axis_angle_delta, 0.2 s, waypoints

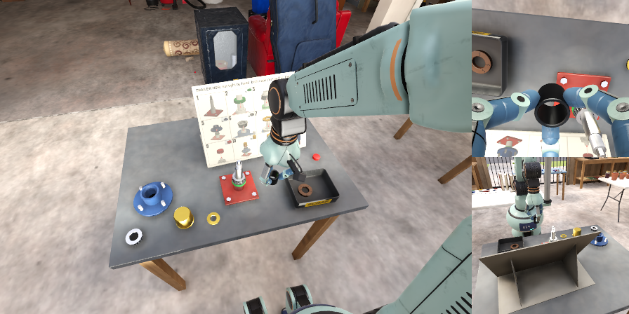R 349 15 174, 1 0 -100, 42 91 0, 27, tips 0 -20 146, 20 11 146, -18 11 146. Base. Camera 49 192 650, 62 -14 -77, -23 -97 0

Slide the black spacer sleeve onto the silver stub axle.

position: 3.7 3.5 1.7; rotation: 0.01 0.04 1.00 7.2; gripper: 1.2; thumb: 0.0 2.0 -1.0; index: -2.6 -1.5 -1.6; middle: 2.5 -1.5 -1.6
base: 0.0 0.0 0.0
